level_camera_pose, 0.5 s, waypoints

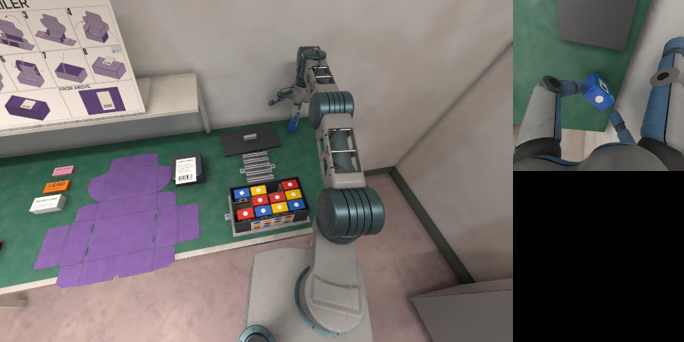R 181 638 752, 0 100 8, 37 -7 93, 65, tips 0 -41 157, 124 0 138, 0 42 157, -124 0 138. Base. Head 6 56. Camera 741, 0 83 56, 100 0 0
R545659438500600508537493593065t500500500i500500500m500500500r500500500 B500500500 E500500

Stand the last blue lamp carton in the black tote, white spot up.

R545664438500600508537493593033t500515497i495500505m500479495r506500505
